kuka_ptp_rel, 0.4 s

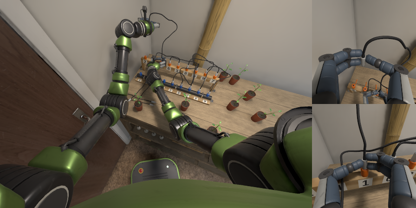R joints -17 27 70 -52 -22 141, 827 -150 1024, 76 -64 -8, -64 -77 8, 4, tips 0 -9 126, 12 11 130, -12 12 130. L joints -16 50 75 49 -62 57, 864 -76 1253, 93 -29 -24, -31 -95 -5, 5, tips 0 10 129, 12 -11 130, -12 -12 131. Torso joints 618. Base. Camera 104 -9 1607, 50 -7 -86, -13 -99 0

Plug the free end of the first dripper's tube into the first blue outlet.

R: PTP_REL {A1 0.00, A2 0.05, A3 -0.13, A4 -0.11, A5 0.04, A6 0.11}
R: GRIP(20.8)
R: SET_thumb({thumb_x 0.0, thumb_y -21.2, thumb_z 8.2})
R: SET_index({index_x 0.0, index_y 20.7, index_z 6.5})
R: SET_middle({middle_x 0.0, middle_y 19.8, middle_z 5.9})
L: PTP_REL {A1 0.02, A2 0.02, A3 -0.10, A4 0.05, A5 0.04, A6 -0.06}
L: GRIP(0.0)
L: SET_thumb({thumb_x 0.0, thumb_y 2.6, thumb_z 1.7})
L: SET_index({index_x 0.0, index_y -1.8, index_z 1.6})
L: SET_middle({middle_x 0.0, middle_y -2.9, middle_z 1.0})
SET_base({forward -0.1, left -0.1, turn_left -0.05})
